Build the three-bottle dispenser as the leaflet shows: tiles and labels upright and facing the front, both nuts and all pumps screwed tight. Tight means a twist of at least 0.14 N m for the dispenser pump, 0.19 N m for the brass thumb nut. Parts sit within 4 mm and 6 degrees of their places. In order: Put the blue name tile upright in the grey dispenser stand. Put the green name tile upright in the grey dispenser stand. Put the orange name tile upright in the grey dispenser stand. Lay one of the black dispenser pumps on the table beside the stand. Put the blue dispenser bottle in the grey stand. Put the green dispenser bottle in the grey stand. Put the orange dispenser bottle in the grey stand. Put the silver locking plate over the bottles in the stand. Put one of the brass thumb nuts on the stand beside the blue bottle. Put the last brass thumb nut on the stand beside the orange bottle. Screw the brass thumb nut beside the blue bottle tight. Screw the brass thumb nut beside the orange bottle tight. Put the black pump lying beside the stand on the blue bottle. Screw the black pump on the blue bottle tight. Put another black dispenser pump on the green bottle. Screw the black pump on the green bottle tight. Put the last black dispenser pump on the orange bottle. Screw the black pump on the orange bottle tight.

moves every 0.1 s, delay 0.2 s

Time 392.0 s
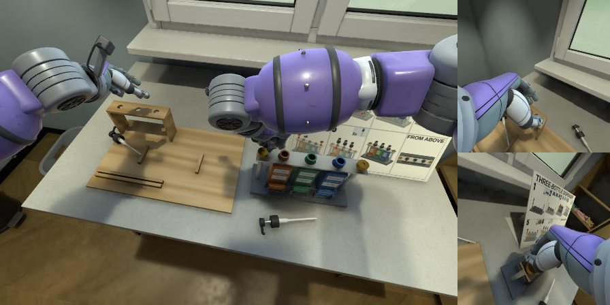C554 R527604331501600500590499544000t529550618i523553625m508553624r490543556e573536302 L449582358546578542568500426034t515478625i524429625m507429625r490460566e391552265 E503554

hold
Ri498485493
Rm502491495
R500500500500500500500
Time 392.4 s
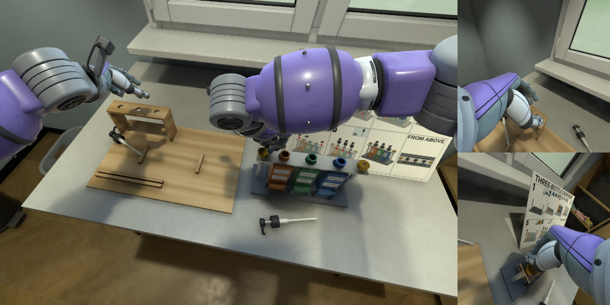C554 R528604331502600501590498544000t528550619i521553625m503550623r490543556e573536302 L449582358546578542568500426034t515478625i524429625m507429625r490460566e391552265 E503554

hold
hold
hold
R500500500500500500500
